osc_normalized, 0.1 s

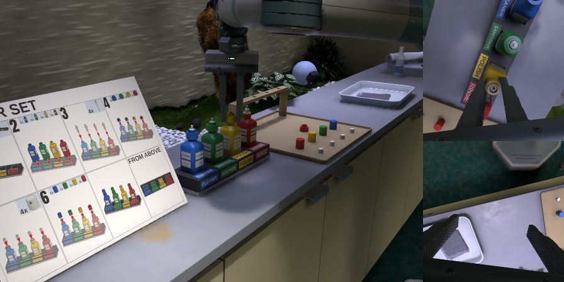R 481 -260 309, 0 0 -100, 14 99 0, 128. L 501 511 137, 0 0 -100, 70 72 0, 26. Base. Camera -354 1265 458, 74 -60 -32, -63 -78 1

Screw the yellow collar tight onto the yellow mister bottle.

[0.000, 0.000, 0.000, 0.000, 0.000, 0.000, -1.00, -0.003, -0.003, -0.002, 0.002, 0.001, -0.331, 1.00, 0.000, 0.000, 0.000]
